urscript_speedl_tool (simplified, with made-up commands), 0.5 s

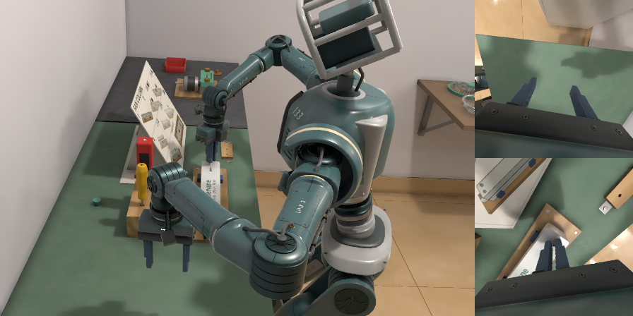R -23 783 1398, 0 100 0, 61 0 79, 8. L -93 722 819, 1 100 0, -100 2 8, 66. Base. Camera 862, 4 49 87, 100 -8 0

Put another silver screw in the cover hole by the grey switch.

right: speedl(in_tool([0.000, -0.001, 0.012, 0.00, 0.00, 0.00]), a=5)
right: rq_move(255)
left: speedl(in_tool([0.000, 0.000, 0.000, 0.00, 0.00, 0.00]), a=5)
left: rq_move(101)
set_base([0.000, 0.000, 0.000])
